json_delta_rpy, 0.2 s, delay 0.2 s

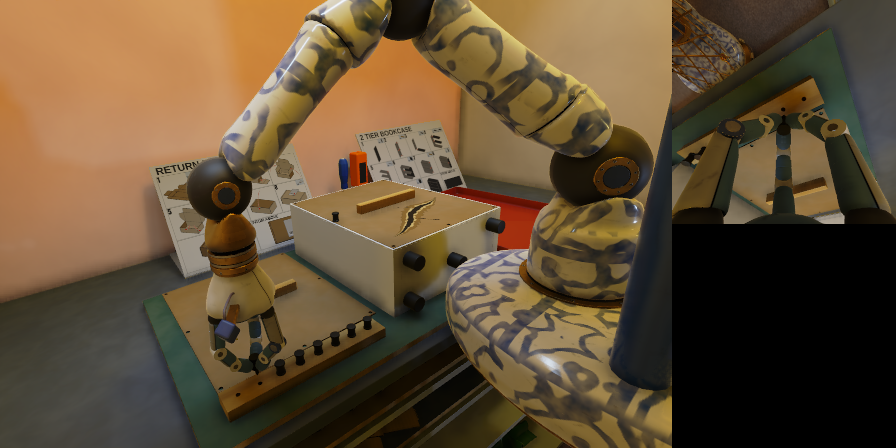R 297 428 75, 0 -1 -100, 88 47 -1, 7, tips 0 -11 145, 10 5 145, -11 6 145. Base. Camera -130 567 434, 77 -54 -35, -60 -80 -7

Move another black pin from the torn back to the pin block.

{"arm": {"position": {"x": 0.0, "y": 0.1, "z": -0.4}, "grip": 0.00, "thumb": {"thumb_x": -1.0, "thumb_y": 1.0, "thumb_z": -1.0}, "index": {"index_x": 0.7, "index_y": -1.3, "index_z": 0.4}}}
